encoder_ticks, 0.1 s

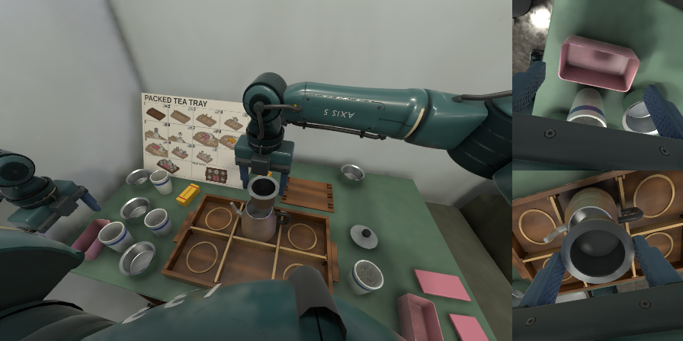R joints 97 3 -91 89 -83 90 87, 397 72 200, -1 -1 -100, -1 -100 1, 75. L joints 53 112 -78 116 93 -63 -78, 242 523 91, 0 0 -100, 99 14 0, 109. Torso joints 374. Base. Camera 110 20 527, 71 17 -69, 24 -97 0
3151,2081,1018,3062,1106,3077,3038,75,2651,3327,1156,3365,3102,1326,1165,109,374,0,0,2048

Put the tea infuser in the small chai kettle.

3148,2066,1018,3050,1101,3071,3032,71,2651,3327,1156,3365,3103,1326,1165,109,374,0,0,2048
